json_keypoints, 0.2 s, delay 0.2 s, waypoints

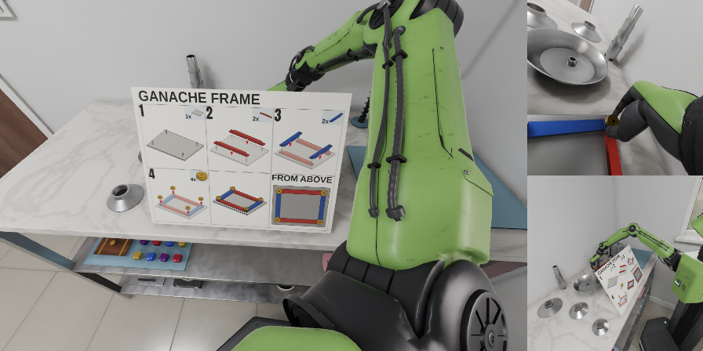R 595 -476 43, 0 0 -100, 98 19 0, 12, tips 16 28 125, 15 66 125, 7 45 69, -10 42 62. Base. Head -38 48. Camera 113 -49 448, 53 -41 -74, -62 -79 0
{"arm": {"points": [595.2, -476.0, 162.7, 579.3, -478.8, 42.7, 610.8, -472.8, 42.7], "thumb": [16.2, 28.4, 124.5], "index": [15.1, 66.1, 125.3], "middle": [6.9, 44.9, 69.3], "ring": [-10.3, 42.3, 61.8]}, "base": [0.0, 0.0, 0.000], "head": [-0.663, 0.839]}

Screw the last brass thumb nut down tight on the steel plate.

{"arm": {"points": [594.9, -475.9, 163.6, 576.2, -479.5, 43.6, 613.5, -471.9, 43.6], "thumb": [6.0, 24.6, 124.5], "index": [23.7, 68.5, 125.4], "middle": [6.9, 44.9, 68.5], "ring": [-10.3, 42.3, 61.9]}}
